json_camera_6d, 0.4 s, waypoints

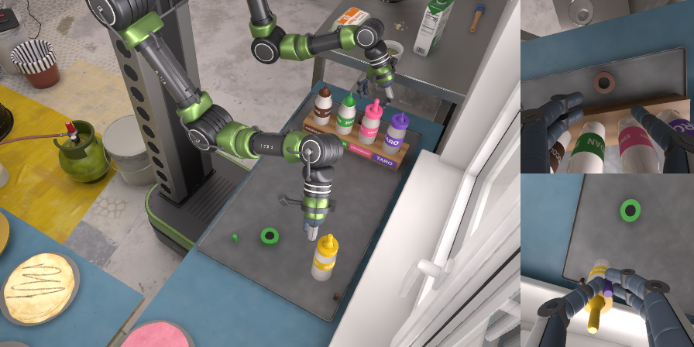R 125 141 1081, 0 61 79, 11 -79 60, 3, tips 0 -11 145, 12 6 145, -12 12 147. L 376 -246 1448, 2 56 83, 67 60 -43, 61, tips 0 40 145, 12 -39 147, -12 -38 146. Base. Camera 1137, -1 -61 -79
{"right": {"position": [0.125, 0.141, 1.081], "rotation": [-0.994, -0.082, 0.067, 0.106, -0.790, 0.604], "gripper": 0.003, "thumb": [0.000, -0.011, 0.145], "index": [0.012, 0.006, 0.145], "middle": [-0.012, 0.012, 0.147]}, "left": {"position": [0.376, -0.246, 1.448], "rotation": [0.739, -0.565, 0.367, 0.673, 0.602, -0.429], "gripper": 0.061, "thumb": [0.000, 0.040, 0.145], "index": [0.012, -0.039, 0.147], "middle": [-0.012, -0.038, 0.146]}, "base": [0.000, 0.000, 0.000]}

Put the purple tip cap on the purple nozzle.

{"right": {"position": [0.198, 0.050, 1.117], "rotation": [-0.974, 0.180, -0.135, -0.225, -0.778, 0.587], "gripper": 0.003, "thumb": [0.000, -0.012, 0.145], "index": [0.012, 0.009, 0.146], "middle": [-0.012, 0.007, 0.145]}, "left": {"position": [0.378, -0.222, 1.506], "rotation": [0.720, -0.556, 0.414, 0.694, 0.568, -0.443], "gripper": 0.061, "thumb": [0.000, 0.039, 0.145], "index": [0.012, -0.039, 0.147], "middle": [-0.012, -0.039, 0.146]}, "base": [0.000, 0.000, 0.000]}
